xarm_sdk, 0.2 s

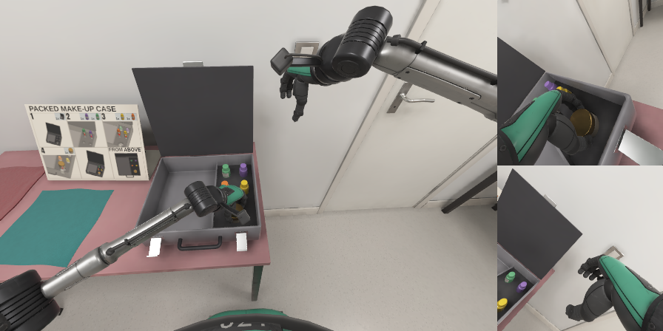R 525 -131 381, 25 3 -97, 95 17 25, 65, tips 15 7 124, 21 87 125, 4 87 125, -12 88 122, -27 89 109. L 421 21 58, -1 -1 -100, -85 53 1, 49, tips 15 -14 124, 24 -77 126, 6 -78 125, -10 -42 56, -22 -41 51. Base. Head -3 44. Camera 96 -4 612, 69 -4 -72, -5 -100 0
right.set_servo_cartesian([524.5, -131.1, 380.7, 165.5, 0.9, 99.8])
right.set_gripper_position(577)
right.move_thumb(15.2, 6.5, 124.2)
right.move_index(20.8, 86.6, 125.3)
right.move_middle(4.1, 86.7, 125.3)
right.move_ring(-12.4, 87.7, 121.7)
right.move_little(-27.5, 89.1, 109.3)
left.set_servo_cartesian([420.8, 21.0, 58.5, 179.6, -1.0, -121.8])
left.set_gripper_position(431)
left.move_thumb(15.4, -14.2, 124.2)
left.move_index(23.7, -77.4, 125.7)
left.move_middle(6.4, -78.5, 125.3)
left.move_ring(-10.5, -42.5, 55.7)
left.move_little(-21.9, -41.4, 51.0)
base.move(0.0, 0.0, 0.0)
head.move(-3.0, 44.1)

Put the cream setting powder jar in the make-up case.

right.set_servo_cartesian([524.8, -131.0, 380.6, 165.5, 0.9, 99.8])
right.set_gripper_position(481)
right.move_thumb(15.2, 12.0, 124.2)
right.move_index(20.8, 81.7, 125.3)
right.move_middle(4.1, 82.3, 125.3)
right.move_ring(-12.4, 83.3, 121.7)
right.move_little(-27.5, 86.2, 109.2)
left.set_servo_cartesian([420.8, 21.0, 59.2, 179.6, -1.0, -121.8])
left.set_gripper_position(314)
left.move_thumb(15.4, -14.7, 124.2)
left.move_middle(6.3, -78.5, 125.3)
left.move_ring(-10.2, -42.4, 55.7)
left.move_little(-21.5, -41.3, 51.0)
head.move(-3.0, 44.0)
